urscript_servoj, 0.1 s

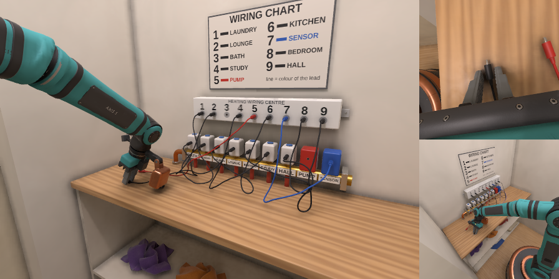R joints -5 7 114 32 61 77, 668 160 17, -1 47 -88, 100 2 0, 22. Camera 80 -456 366, 88 41 -25, 42 -91 -2
servoj([-0.0895, 0.1248, 1.9945, 0.5665, 1.0628, 1.3451])
rq_move(205)

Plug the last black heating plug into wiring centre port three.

servoj([-0.0890, 0.1237, 1.9963, 0.5672, 1.0592, 1.3522])
rq_move(255)
